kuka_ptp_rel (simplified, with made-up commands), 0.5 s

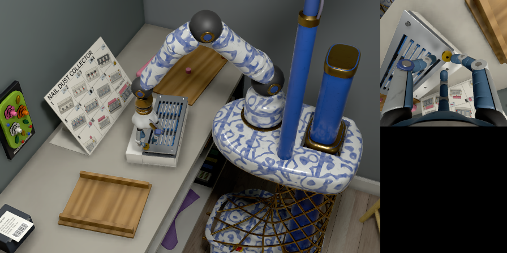R joints -41 35 -16 114 17 33 -12, 437 198 116, 2 0 -100, 90 43 2, 35, tips 0 -25 146, 22 12 147, -22 14 146. Torso joints 581. Base. Camera -212 1313 1462, 28 -65 -71, -92 -38 -1

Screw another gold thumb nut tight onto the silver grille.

PTP_REL {A1 16.39, A2 -4.28, A3 0.15, A4 7.03, A5 -1.02, A6 -3.16, A7 -22.79}
GRIP(35.3)
SET_thumb({thumb_x 0.0, thumb_y -0.9, thumb_z 0.2})
SET_middle({middle_x -0.8, middle_y -1.1, middle_z -0.1})
